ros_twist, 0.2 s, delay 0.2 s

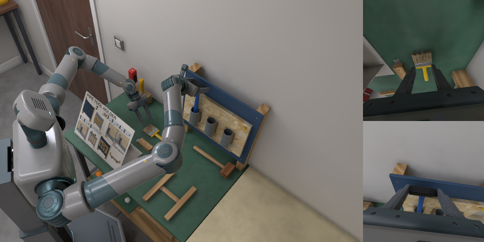R 793 211 1342, 71 41 -57, 50 -86 0, 86. L 570 409 897, 28 -48 -83, 87 50 0, 50. Base. Camera 287 -787 2423, 25 58 -78, 94 -33 6

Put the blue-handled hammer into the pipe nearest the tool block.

right_twist: {linear: {x: -0.001, y: 0.000, z: -0.195}, angular: {x: 0.00, y: 0.00, z: 0.00}}
right_gripper: {position: 0.075}
left_twist: {linear: {x: 0.000, y: 0.000, z: 0.000}, angular: {x: 0.00, y: 0.00, z: 0.00}}
left_gripper: {position: 0.050}
cmd_vel: {linear: {x: 0.000, y: 0.000}, angular: {z: 0.00}}
